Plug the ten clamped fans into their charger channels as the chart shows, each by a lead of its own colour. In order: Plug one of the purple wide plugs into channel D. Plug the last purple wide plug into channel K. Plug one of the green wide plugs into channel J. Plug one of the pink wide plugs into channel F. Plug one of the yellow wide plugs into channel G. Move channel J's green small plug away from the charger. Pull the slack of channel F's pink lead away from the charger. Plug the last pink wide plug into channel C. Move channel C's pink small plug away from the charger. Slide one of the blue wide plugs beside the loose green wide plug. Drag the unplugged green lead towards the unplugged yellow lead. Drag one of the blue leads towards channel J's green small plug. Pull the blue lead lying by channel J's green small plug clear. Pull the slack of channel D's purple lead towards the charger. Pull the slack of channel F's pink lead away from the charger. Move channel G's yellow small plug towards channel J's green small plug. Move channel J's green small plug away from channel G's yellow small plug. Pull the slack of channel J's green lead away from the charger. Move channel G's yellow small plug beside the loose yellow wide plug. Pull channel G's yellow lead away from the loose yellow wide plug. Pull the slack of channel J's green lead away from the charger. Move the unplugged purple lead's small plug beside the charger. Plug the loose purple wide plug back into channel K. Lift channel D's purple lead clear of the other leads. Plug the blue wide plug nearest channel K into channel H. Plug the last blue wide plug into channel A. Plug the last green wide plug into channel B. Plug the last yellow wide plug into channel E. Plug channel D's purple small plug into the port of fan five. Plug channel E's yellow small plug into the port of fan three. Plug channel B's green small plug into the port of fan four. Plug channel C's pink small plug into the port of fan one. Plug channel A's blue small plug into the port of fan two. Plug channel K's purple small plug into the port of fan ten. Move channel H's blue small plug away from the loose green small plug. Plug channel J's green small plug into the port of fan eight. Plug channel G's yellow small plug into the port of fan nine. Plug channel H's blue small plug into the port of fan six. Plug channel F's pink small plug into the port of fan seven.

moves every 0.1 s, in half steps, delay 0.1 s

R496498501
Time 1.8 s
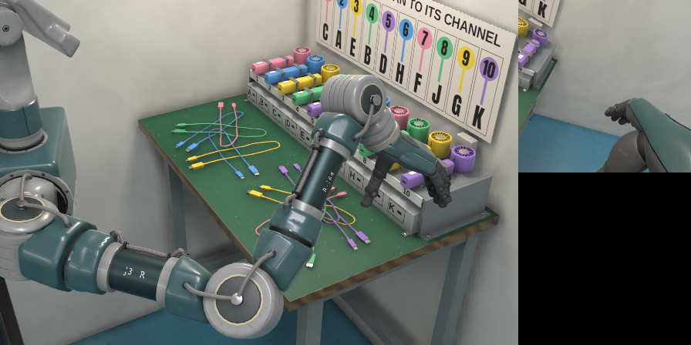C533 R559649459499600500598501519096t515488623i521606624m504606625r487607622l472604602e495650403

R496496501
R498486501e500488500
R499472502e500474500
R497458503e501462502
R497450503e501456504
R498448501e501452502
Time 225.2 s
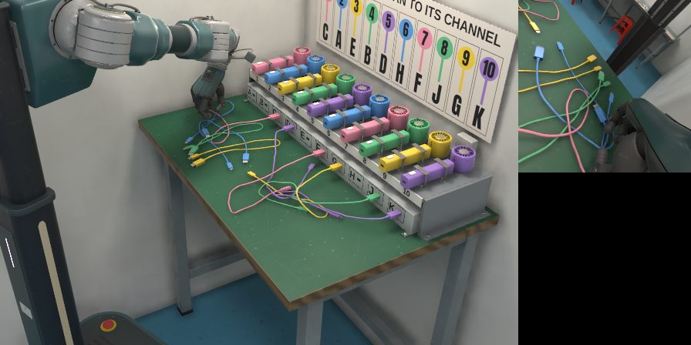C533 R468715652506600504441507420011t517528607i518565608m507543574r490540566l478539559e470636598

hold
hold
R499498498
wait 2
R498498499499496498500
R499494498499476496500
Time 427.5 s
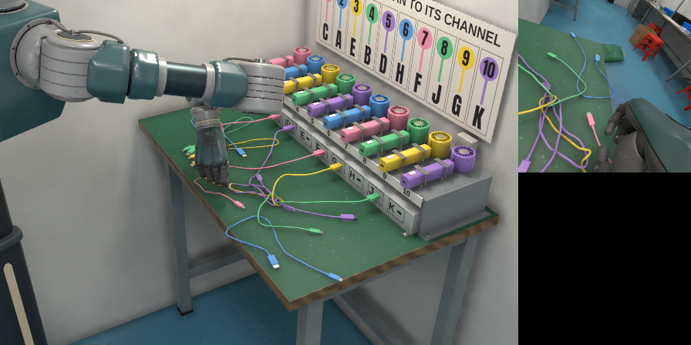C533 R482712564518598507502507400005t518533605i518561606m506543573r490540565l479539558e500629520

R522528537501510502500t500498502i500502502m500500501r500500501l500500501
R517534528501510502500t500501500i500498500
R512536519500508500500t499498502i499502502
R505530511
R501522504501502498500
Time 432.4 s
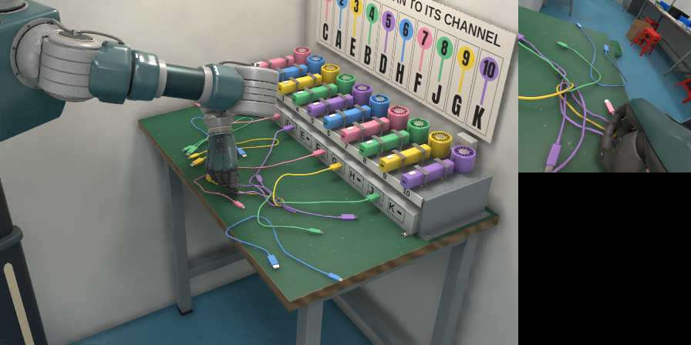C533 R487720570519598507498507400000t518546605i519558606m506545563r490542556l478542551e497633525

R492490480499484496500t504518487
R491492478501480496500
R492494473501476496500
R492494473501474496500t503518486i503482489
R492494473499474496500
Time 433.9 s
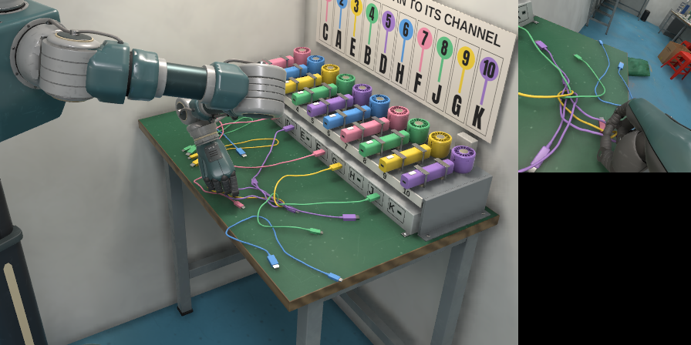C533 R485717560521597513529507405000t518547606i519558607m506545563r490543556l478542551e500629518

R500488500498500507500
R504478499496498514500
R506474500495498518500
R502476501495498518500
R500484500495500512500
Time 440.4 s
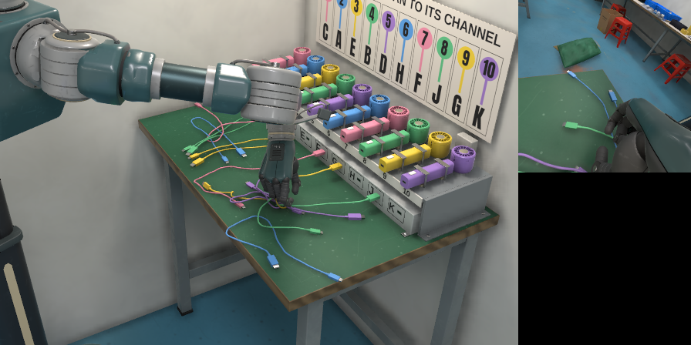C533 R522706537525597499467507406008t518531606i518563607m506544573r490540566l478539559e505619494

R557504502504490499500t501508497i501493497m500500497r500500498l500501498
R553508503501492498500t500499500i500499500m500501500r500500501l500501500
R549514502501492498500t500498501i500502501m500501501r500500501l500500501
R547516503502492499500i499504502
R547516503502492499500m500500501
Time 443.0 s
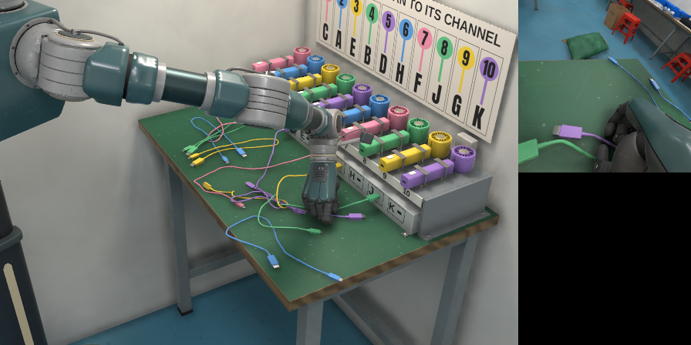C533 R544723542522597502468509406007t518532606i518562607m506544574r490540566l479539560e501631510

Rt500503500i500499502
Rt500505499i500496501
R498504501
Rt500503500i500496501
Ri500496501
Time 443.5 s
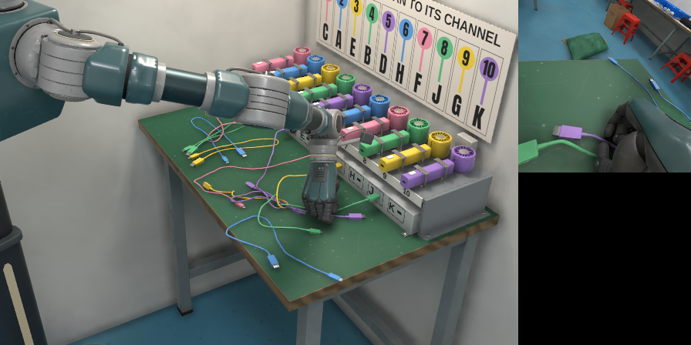C533 R544723542522597501468509406001t518536606i518559607m506544574r490540566l479539560e501631510

hold
Rt500502500i501496501
Rt500502500i501496501
Rt500502500i500496501
Rt500504500i500496500
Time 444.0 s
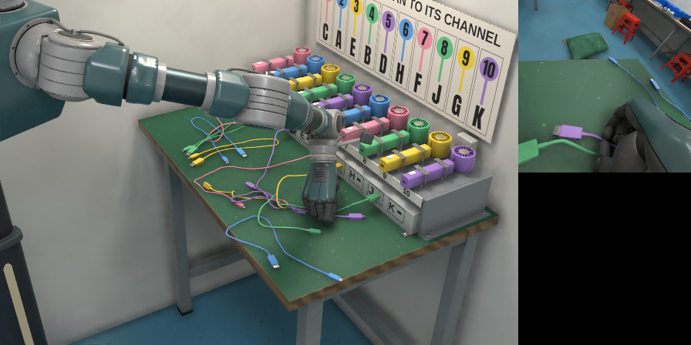C533 R544723542522597502468509406000t518538606i519554607m506544574r490540566l479539560e501631510

Ri500496500
Rt500504500
Rt500504497i501496498
Rt501512492i502489493m500500497r500500497l500500498
Rt503519486i504483487
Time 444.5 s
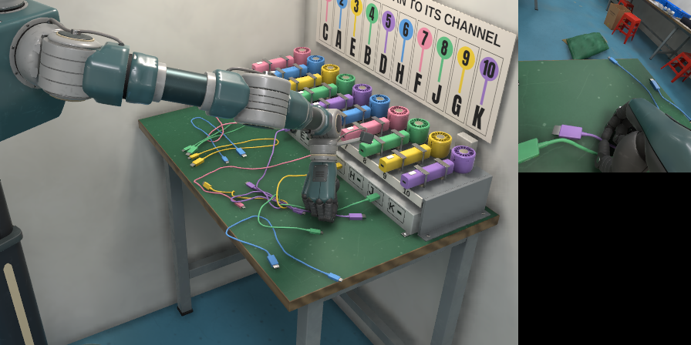C533 R544723542522597502468509406000t518539607i519552608m506544574r490540566l479539560e501631510

Rt503521486i504482487m500500497r500500497l501500497
Rm500500497r500500497l501501497
Rm500500497r500500497
Rm500500497r500500497l500500498
Rm500500497r500500497l500500498
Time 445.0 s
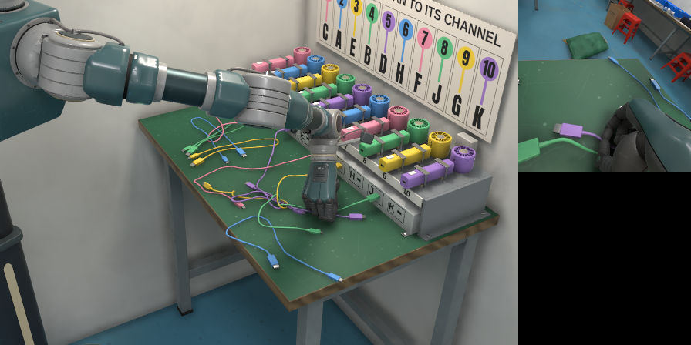C533 R544724542522597502468509406000t518539606i519551607m506544569r490540561l479540555e501631510

R496502499m500500497l500500498
R494498495m500500497r500501498l500501498
R496492493m500500497r500501498l500501498
R496486487
R497482482t503519487i504483488m500501498r499501499
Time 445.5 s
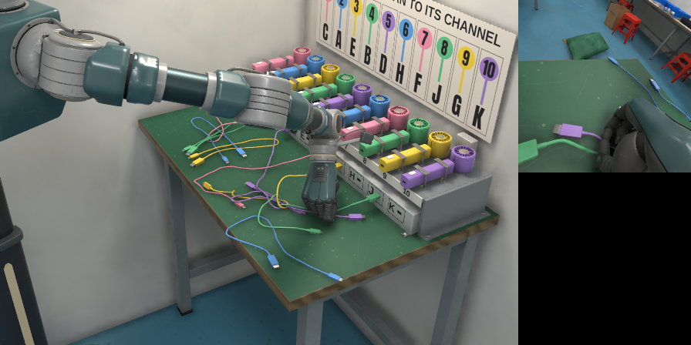C533 R544723541522597502468509406000t518540607i519551607m507544564r490541558l479541552e502630509

R495482476t502515490i503487491m500501498r499501499l500501499
R496484472t501511494i502491495r500501498
R497486470r500501499l500501499
R496486468r500502499
R494486466i502491494
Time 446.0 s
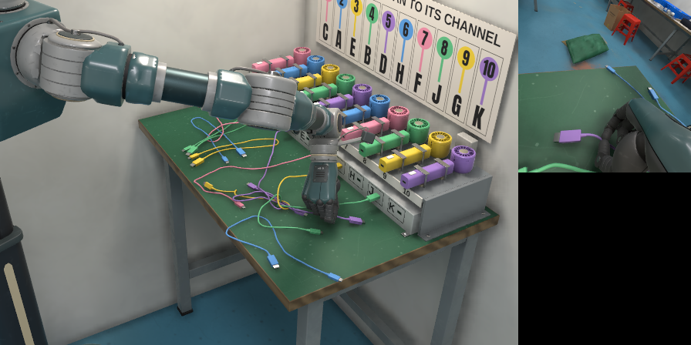C533 R544719536522597502468509406000t518539607i519551608m507545562r490542556l478542551e503627502

R490488467m500500501
R490492466498502501500
R489496464e501488475
R487496464500502500500
R487494464500502500500
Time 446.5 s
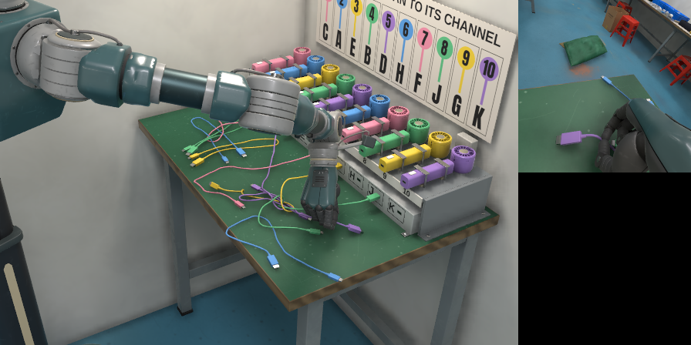C533 R542717527522598501467508406000t518539607i519551608m507545563r490543555l478542551e504624493

R487494464500504500500
R489496464
R489496464500502500500
R488496466
R490496480
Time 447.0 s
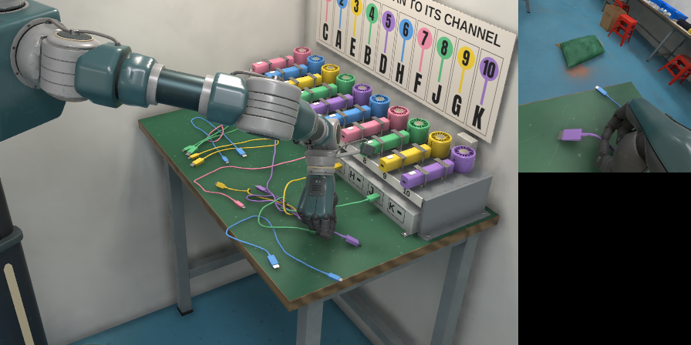C533 R540717517522597501465509407000t518539607i519551608m507545563r490543555l478542551e504621485

hold
R498498499
hold
hold
hold
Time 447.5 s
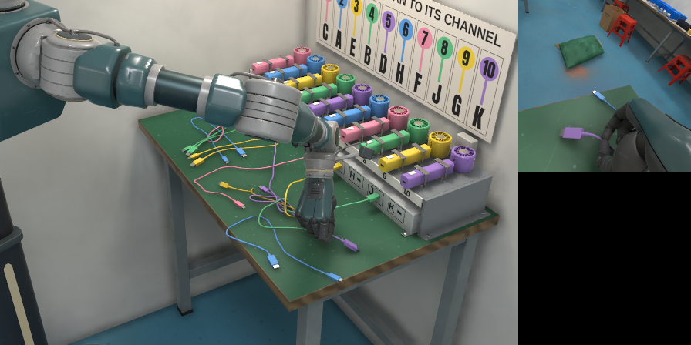C533 R539716515522598501465509407000t518539607i519551608m507545563r490543555l478542551e503620482

hold
hold
hold
hold
hold
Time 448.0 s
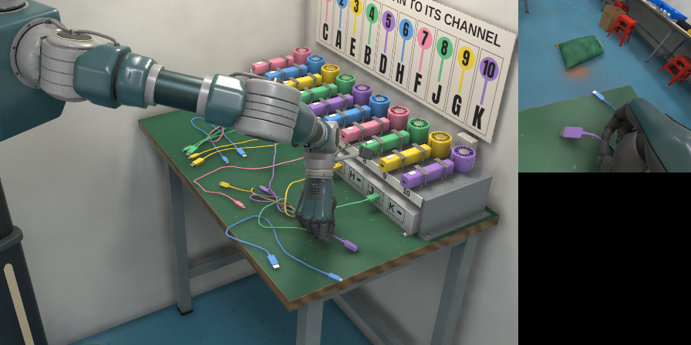C533 R539716515522598501465508407000t518539607i519551608m507545563r490543555l478542551e503620482

hold
hold
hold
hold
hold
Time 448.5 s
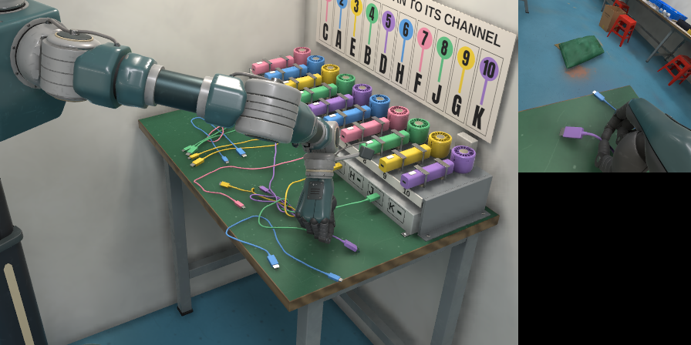C533 R539716515522598501465508407000t518539607i519551608m507545563r490543555l478542551e503620482

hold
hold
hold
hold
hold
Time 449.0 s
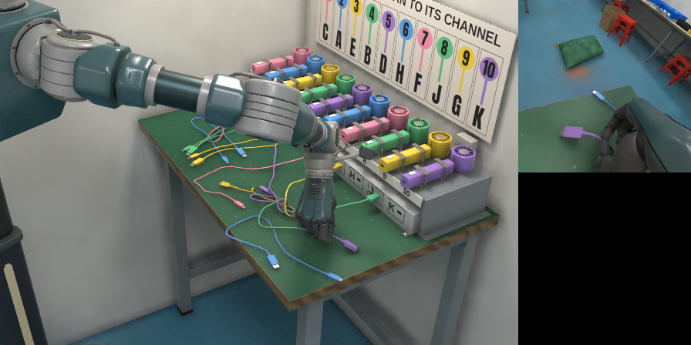C533 R539716515522598501465509407000t518539607i519551608m507545563r490543555l478542551e503620482

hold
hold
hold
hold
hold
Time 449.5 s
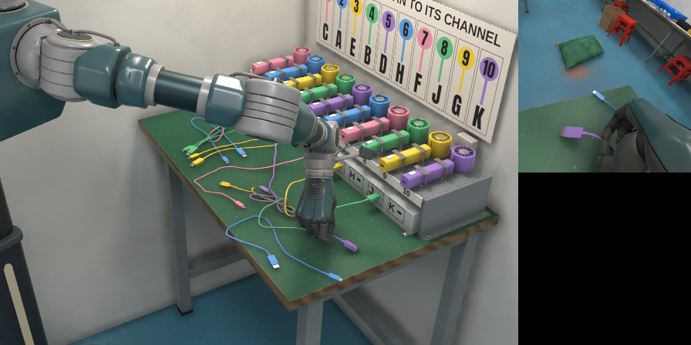C533 R539716515522598501465509407000t518539607i519551608m507545563r490543555l478542551e503620482

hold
R491500492
R485504484
R478506477
R479506479
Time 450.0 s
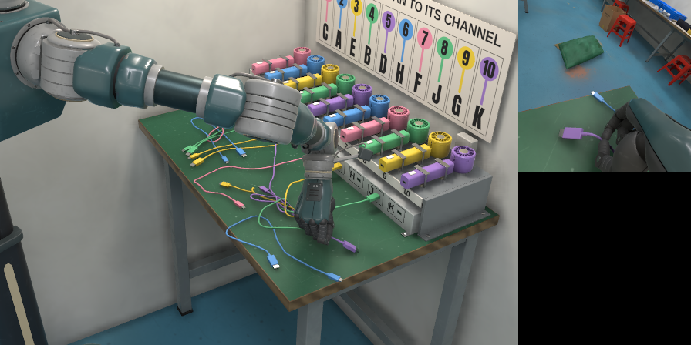C533 R538717513522598501465508407000t518539607i519551608m507545563r490543555l478542551e503620481

R482508482
R487512485
R490514488
R491514492
R494514495
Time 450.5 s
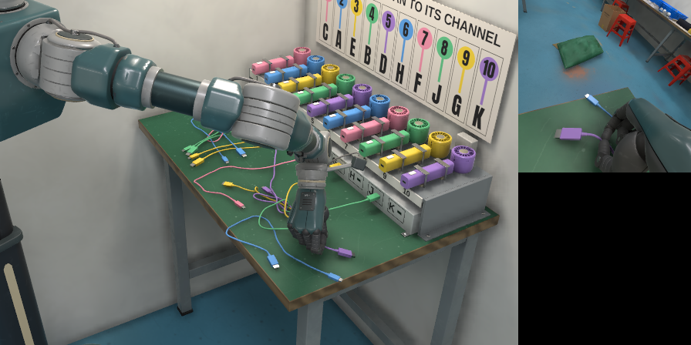C533 R534720509522598501465508407000t518539607i519551608m507545563r490543555l478542551e502621477

R495514497
hold
hold
hold
hold
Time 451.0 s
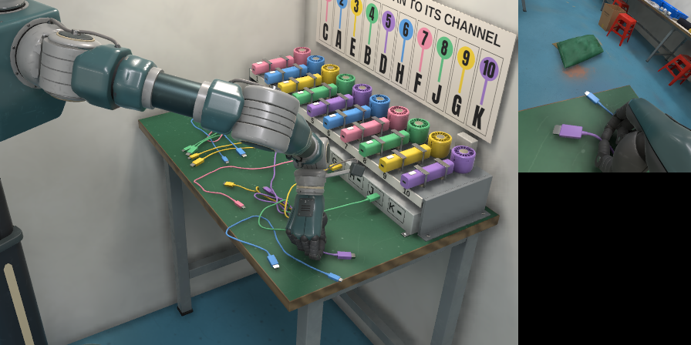C533 R534723508522598501465508407000t518539607i519551608m507545563r490543555l478542551e502622478

hold
Rr500500501
Rt501505496i501497497m500500502r500498502l500499501
Rt500495498i499507499m500499507r500498506l501499504
Rt499490499i498513500m500497508r500497507l501498508
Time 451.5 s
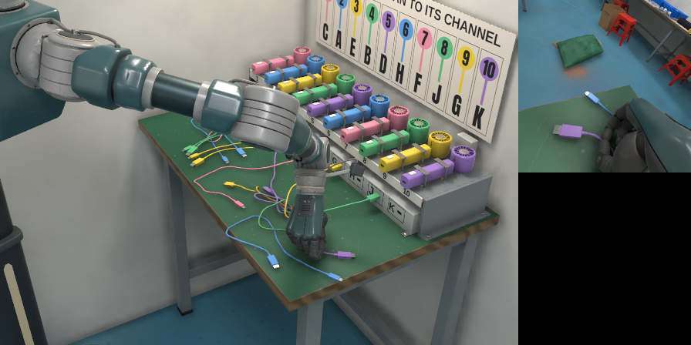C533 R534722508522598501465508407000t518539607i519552608m507545563r490543556l478542551e502622478

Rt499488501i498514501m500499508r500499508l500498504
Rt500492501i499509501l500499502
Rt500497500i500503500m500501503r500500502l500500502
Rr500500501
R496496501t500501500i500499500
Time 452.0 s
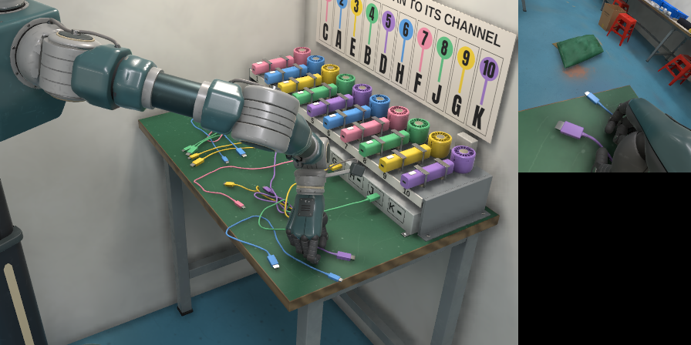C533 R534722508522598501465508407012t517528606i518566608m507543573r490540565l478540557e502622478

R496484501
R493470504l501499501
R486458515500496500500
R477454526500492500500
R469452536499488498500
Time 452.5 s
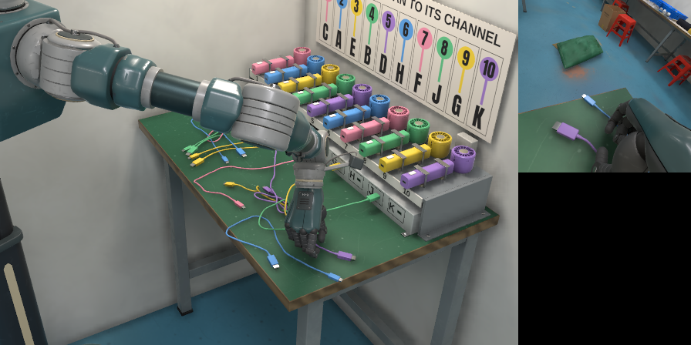C533 R533718510522598501466509406011t517529606i518566608m507543574r490540566l479539560e502620476

R465456542499486498500
R460468548499482498500
R459480552497480497500e508496533
R456490555496476495500
R459492552497478497500
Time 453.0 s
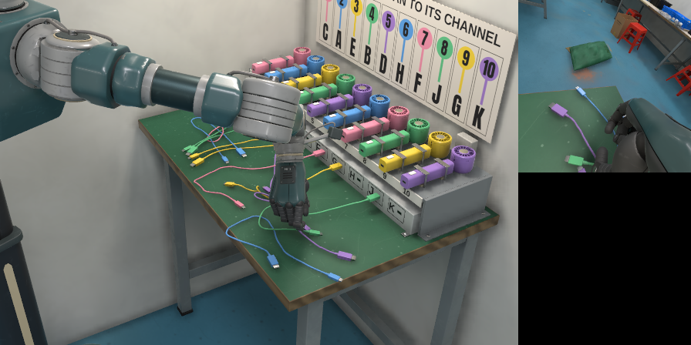C533 R524708521523597503479508402011t517529606i518566608m507543574r490540566l479539560e503617478

R474496531498486499500
hold
hold
hold
R499498498501476502500
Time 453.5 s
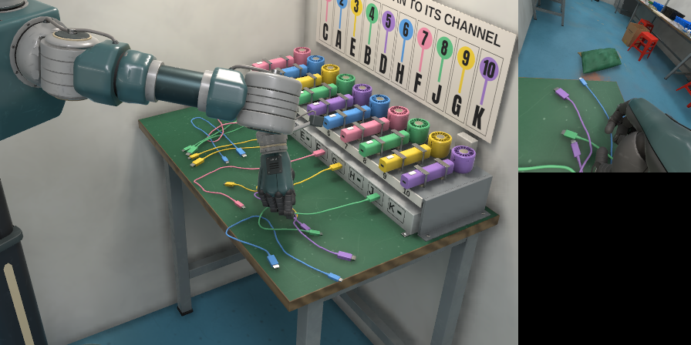C533 R519708528524597504490507401011t517529606i518565608m507543574r490540566l479539560e504618484

R503496497500450506500
R505496496498438507500
R505496496498438507500
R505498496498440507500
R507496496498440507500
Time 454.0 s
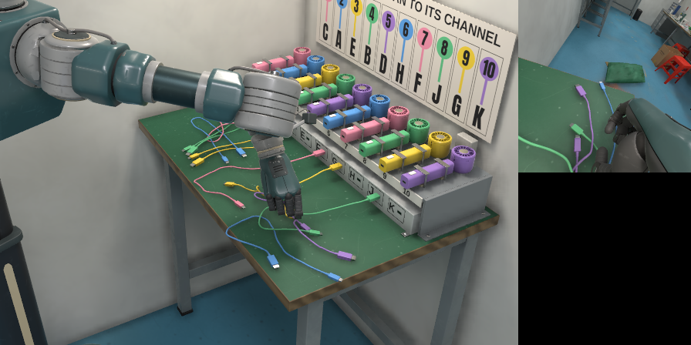C533 R520707527517598511528506404011t517529606i518565608m507543574r490540566l479539560e503616478

R507496496495438506500
R506496498495438506500
R506496498494438506500
R506498498494438506500
R508498500493440504500
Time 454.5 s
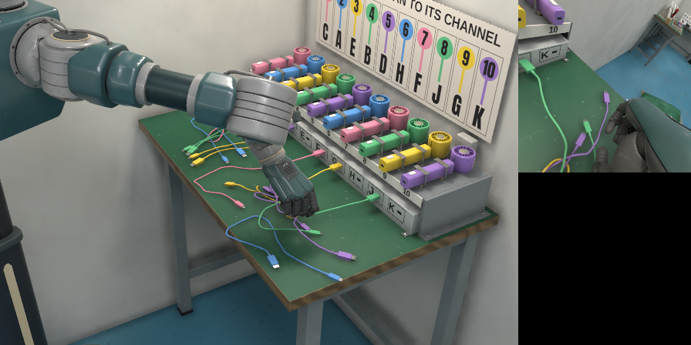C533 R522707527503599513573506432011t517529606i518565608m507543574r490540566l479539560e501614468

R506500500494440502500
R507500502492438502500
R505502503492438502500
R507502502492440500500
R507504502492440500500
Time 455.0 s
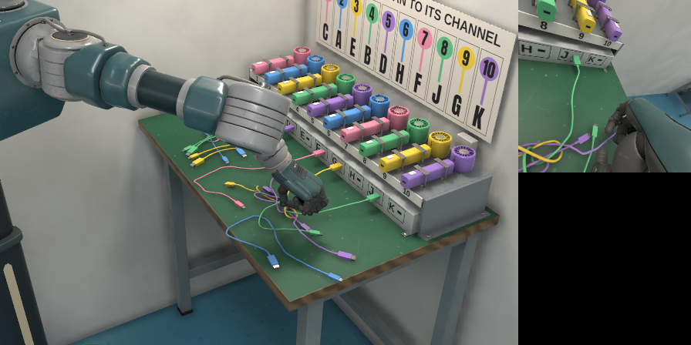C533 R524707527494600505598507480011t517529606i518565608m507543574r490540566l479539560e497612460

R507504502491438498500
R507504502491438498500
R505508503493440498500
R506516505495444497500
R504530505495450497500
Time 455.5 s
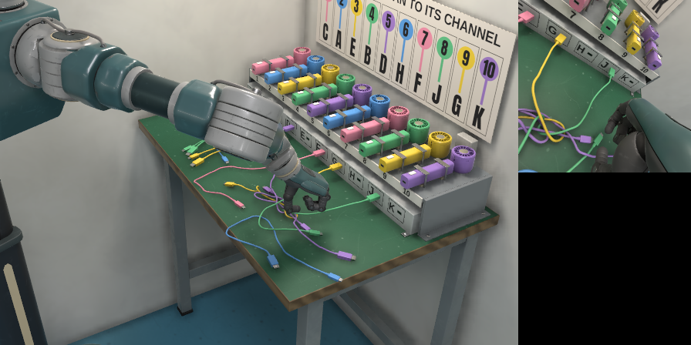C533 R527709527495600494594507533011t517529606i518565608m507543574r490540566l479539560e494611454

R502538506497458497500
R499528504499474498500
R496510501500490500500
hold
hold
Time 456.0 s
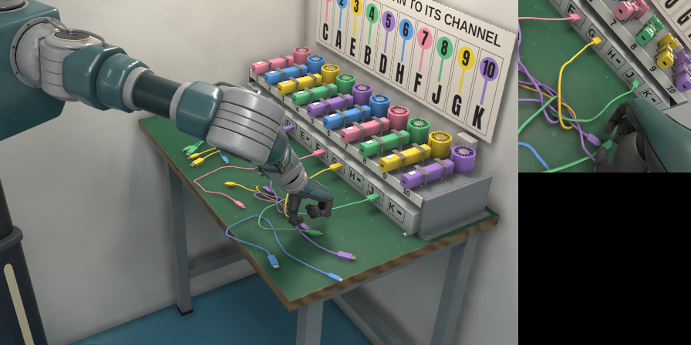C533 R528716528499600491580507559011t517529606i518565608m507543574r490540566l479539560e495612455

R498514507500498500500
R499530511499494498500e510516520
R497534511e507522517
R497526503500498500500
R496516501
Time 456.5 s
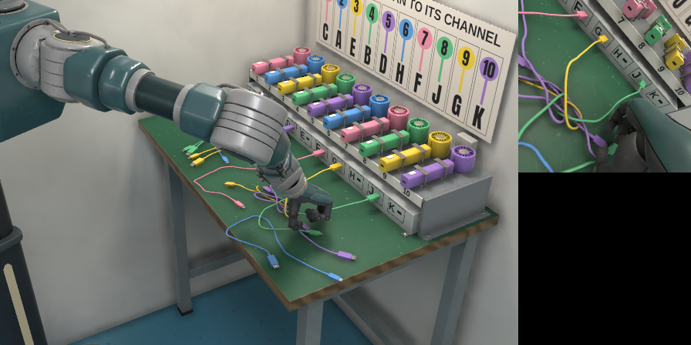C533 R528720530499600490579507562011t517529606i518565608m507543574r490540566l479539560e496615458

R498512501
R498508501
hold
hold
hold
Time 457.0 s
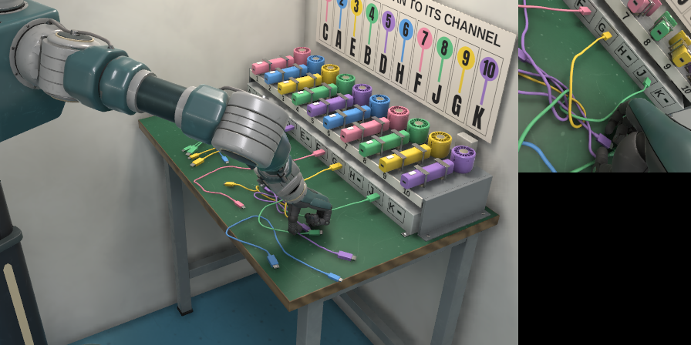C533 R528723530499600491578507562011t517528606i518565608m507543574r490540566l479539560e497617460

R496500501501500498500
R495500504
R495502504501500498500
R495504504501500498500
R494504502501500498500i500501500
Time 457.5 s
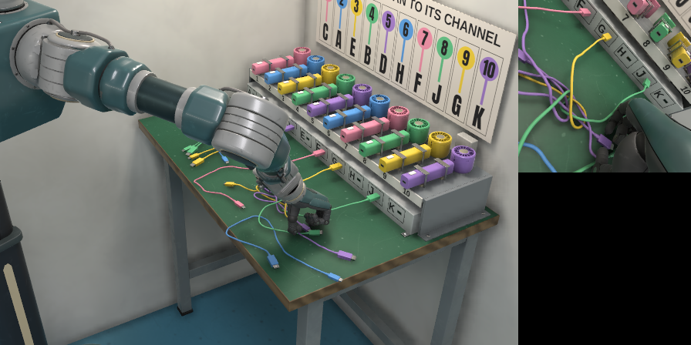C533 R528723530500600491578505562011t517528606i518565608m507543574r490540566l479539560e497617460

hold
Rt502500501
R496502501
hold
Ri499501501
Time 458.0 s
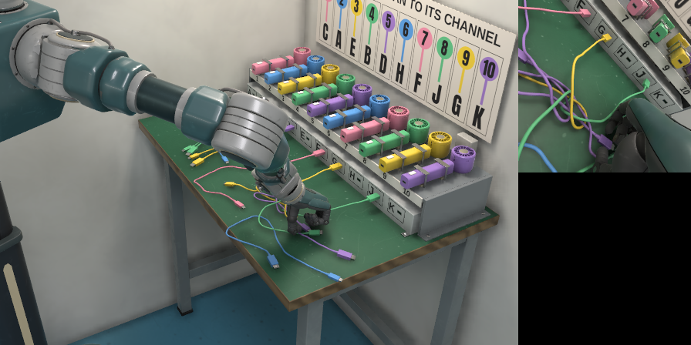C533 R528723530501600492578504562011t517529606i518565607m507543574r490540566l479539560e497617460

Rt501503500i500498501
Rt500505500i500496501
Ri500496501
Ri501495500
Rt500502500i501495500
